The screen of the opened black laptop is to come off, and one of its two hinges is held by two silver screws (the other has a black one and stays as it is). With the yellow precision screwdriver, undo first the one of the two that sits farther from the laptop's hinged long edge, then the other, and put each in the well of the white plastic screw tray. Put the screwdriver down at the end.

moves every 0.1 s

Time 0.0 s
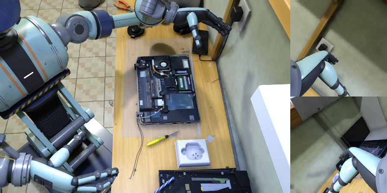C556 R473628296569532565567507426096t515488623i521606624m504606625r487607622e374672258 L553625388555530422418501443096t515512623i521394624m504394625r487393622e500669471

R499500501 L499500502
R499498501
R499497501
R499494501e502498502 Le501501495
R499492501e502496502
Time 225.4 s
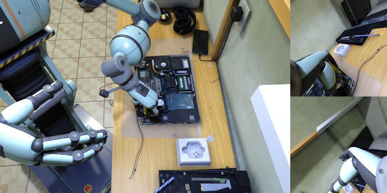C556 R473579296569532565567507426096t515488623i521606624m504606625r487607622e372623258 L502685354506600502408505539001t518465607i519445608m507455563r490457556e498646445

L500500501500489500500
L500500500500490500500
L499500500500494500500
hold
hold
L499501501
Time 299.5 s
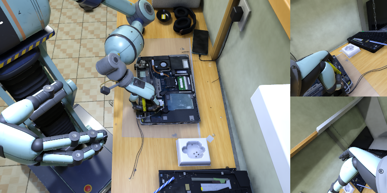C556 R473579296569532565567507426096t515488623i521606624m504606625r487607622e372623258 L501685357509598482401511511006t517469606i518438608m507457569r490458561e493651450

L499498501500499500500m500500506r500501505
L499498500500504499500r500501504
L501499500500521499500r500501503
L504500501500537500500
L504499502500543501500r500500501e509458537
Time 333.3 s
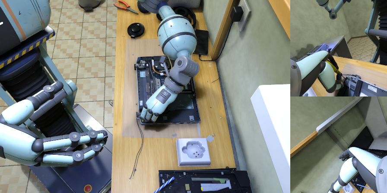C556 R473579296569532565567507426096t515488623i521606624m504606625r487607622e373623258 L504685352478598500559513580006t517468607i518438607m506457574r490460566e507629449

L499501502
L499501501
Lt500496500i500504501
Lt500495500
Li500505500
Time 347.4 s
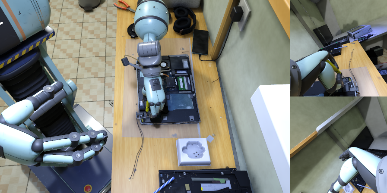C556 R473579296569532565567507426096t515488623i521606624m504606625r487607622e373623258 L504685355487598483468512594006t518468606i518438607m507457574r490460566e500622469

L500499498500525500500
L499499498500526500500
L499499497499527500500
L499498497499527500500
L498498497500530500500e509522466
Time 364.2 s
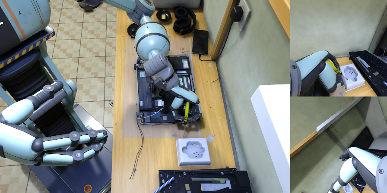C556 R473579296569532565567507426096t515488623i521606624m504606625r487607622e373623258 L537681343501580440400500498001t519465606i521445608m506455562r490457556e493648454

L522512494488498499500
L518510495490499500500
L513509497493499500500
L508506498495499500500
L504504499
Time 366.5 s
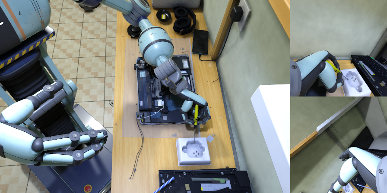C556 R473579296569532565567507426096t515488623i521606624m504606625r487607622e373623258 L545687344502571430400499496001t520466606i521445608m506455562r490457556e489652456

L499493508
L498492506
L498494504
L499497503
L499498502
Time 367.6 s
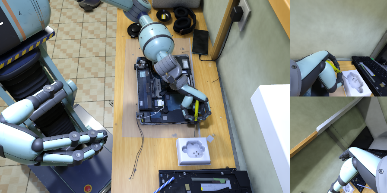C556 R473579296569532565567507426096t515488623i521606624m504606625r487607622e373623258 L545685346502571430400499496001t520466606i521445608m506455562r490457556e489650459

L496498500503502498500t501491495i499508495
L494496500506504497500t501492496i499508496
L493494499509505496500i499507496e513493487
L491493498512507494500t501493496i501506496
L489493498514509493500
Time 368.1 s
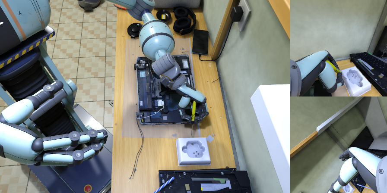C556 R473579296569532565567507426096t515488623i521606624m504606625r487607622e373623258 L542683345502581442401508507001t520466606i519445608m506455562r490457556e493646458

L489493497515509494500i501506497
L489493496515509494500
L489494497514509493500
L489496497514508493500t500493497
L489498496514508494500
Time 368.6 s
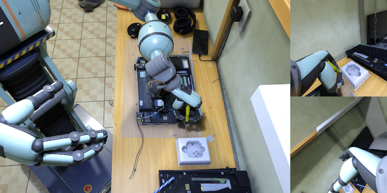C556 R473579296569532565567507426096t515488623i521606624m504606625r487607622e373623258 L536681344506594466405515527001t520466606i519445608m506455562r490457556e498643453

L489499496514509494500
L489500497514509494500
L488501497514508493500
L488501497514508493500
L489501497514509493500
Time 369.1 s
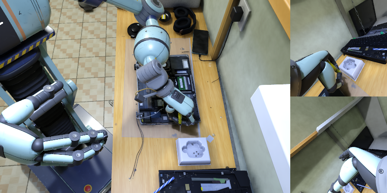C556 R473579296569532565567507426096t515488623i521606624m504606625r487607622e373623258 L531681342515598491413517547001t520466606i519445608m506455562r490457556e501643445

L489501496514509494500e507499476
L488501497514509494500e507499475
L488501497514508493500e505501475
L488502497514508493500
L489501496514508494500
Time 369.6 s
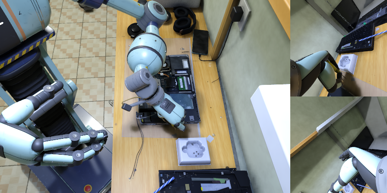C556 R473579296569532565567507426096t515488623i521606624m504606625r487607622e373623258 L526682341526596511423513563001t520466606i519445608m506455562r490457556e504642436

L489502497514509494500
L488502497514509494500
L488503497514508493500
L489504497513507494500
L491506498511506495500t499494497
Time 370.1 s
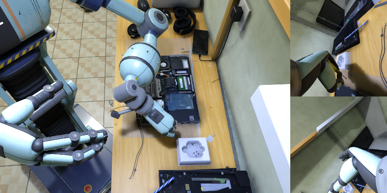C556 R473579296569532565567507426096t515488623i521606624m504606625r487607622e373623258 L520684340542585532436502577001t520466606i519445608m506455562r490457556e504643426

L494509499507505497500
L496512499504503499500
L497514500500501500500
L497515500498500502500
L496513500495500506500
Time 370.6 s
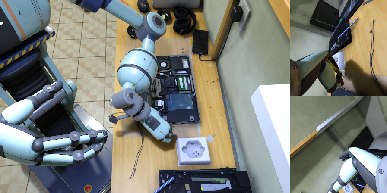C556 R473579296569532565567507426096t515488623i521606624m504606625r487607622e373623258 L519692339543584533439500580001t519466606i519445608m506455562r490457556e503645424

L495511498493500509500e499501504
L496510498491500512500e500499506
L496510498490500513500
L496510499490500513500
L496509499490500512500
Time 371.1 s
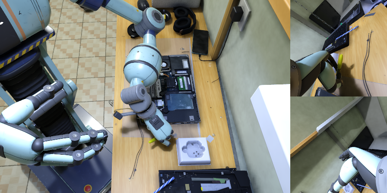C556 R473579296569532565567507426096t515488623i521606624m504606625r487607622e372623258 L516698337522596517439499580001t518466606i519444608m506455562r490457556e502646431

L497509499491500511500
L497509499491500510500
L497508500492500509500
L498508501494500508500t500493497i502508496
L499506500495500506500
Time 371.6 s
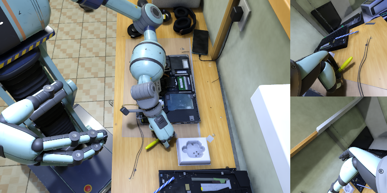C556 R473579296569532565567507426096t515488623i521606624m504606625r487607622e372623258 L515703336504600504439500579000t518465606i519445608m506455562r490457556e500646438

L498505500496500505500
L499503501497500504500
L499502501498500502500
hold
hold
hold
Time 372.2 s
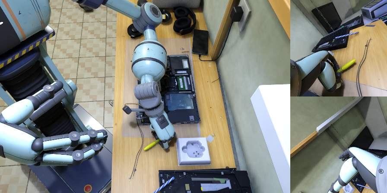C556 R473579296569532565567507426096t515488623i521606624m504606625r487607622e373623258 L514705335500600500439500579000t518465606i520445609m506455562r490457556e500647440

L499500501501500499500
L498500501502500497500
L498500501503500496500
L499501501503500496500
L499501501503500497500
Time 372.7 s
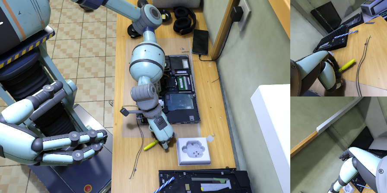C556 R473579296569532565567507426096t515488623i521606624m504606625r487607622e373623258 L514705335506600504439500579000t518465606i520445608m506455562r490457556e499647438

L499501501503500497500t500495498i500506497
Lt500498499i500502499
Lt500501500i500499500
hold
Lt500501500i500499500
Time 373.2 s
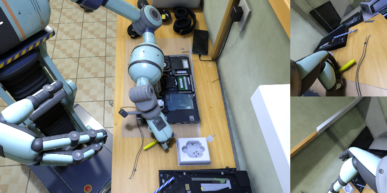C556 R473579296569532565567507426096t515488623i521606624m504606625r487607622e373623258 L514705335508600506439500579002t518467606i520444608m506455562r490457556e499648437

Lt500501500
Lt500503500i500496501
Lt500507500i499490501m500501503r500501503
Lt500508500i499488500m500502507r500501505
Lt500504500i498489500m500501508r500501505
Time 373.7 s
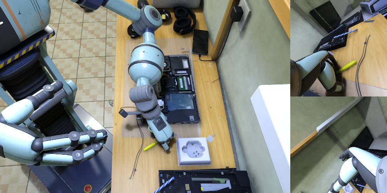C556 R473579296569532565567507426096t515488623i521606624m504606625r487607622e373623258 L514705335508600506439500579013t518474606i519436607m506457567r490458560e499648437

Lt500499500i498492500m500501507r500501505
L499498501t500496500i498496501m500500505r500501504
L499494501t499500500i498497501m500500504r500502504
L499488501499500499500t500498499i500504499m500500501r500501502
L498483503498500498500t500498499i500505499m500500499r500500499e505494497
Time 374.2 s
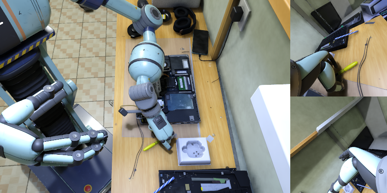C556 R473579296569532565567507426096t515488623i521606624m504606625r487607622e373623258 L514702336509600505439501579012t517472606i517432607m506457573r490460565e500647437

L495477505495501497500t501504509i499498509r500500499
L493474508491501495500t500521518i497477518m500500501r500500501
L492473510487500493500t501536517i498465515
L491472512485501492500t500534508i500468506
L490471513484501491500t498521501
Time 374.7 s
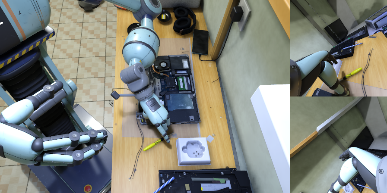C556 R473579296569532565567507426096t515488623i521606624m504606625r487607622e373623258 L511687339520596483442526577065t518506624i515397624m506457574r490460566e499643449

L490471513484501491500t497509498
L490472513484501491500
L491473512484501491500
L492475511486501492500e494496515
L493479510488500493500e496497510
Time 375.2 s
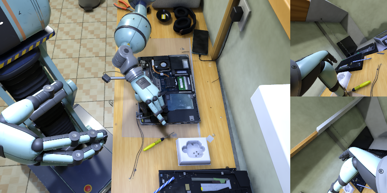C556 R473579296569532565567507426096t515488623i521606624m504606625r487607622e373623258 L508673344533585459449553568071t515512623i515394624m506457574r490460566e494639464

L494485507491500495500
L496491504494501497500
L498496502
hold
hold
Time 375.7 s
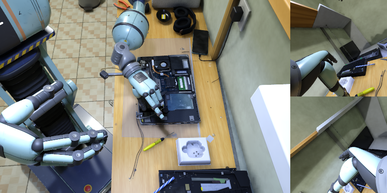C556 R473579296569532565567507426096t515488623i521606624m504606625r487607622e373623258 L507668345537579451452562563071t515512623i515394624m506457574r490460566e492638468

hold
hold
hold
hold
hold
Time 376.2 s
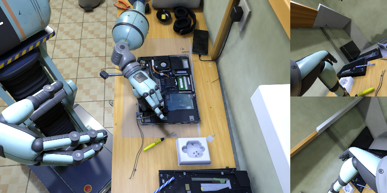C556 R473579296569532565567507426096t515488623i521606624m504606625r487607622e373623258 L507668345537579451452562563071t515512623i515394624m506457574r490460566e492638468

hold
hold
hold
hold
hold
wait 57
done
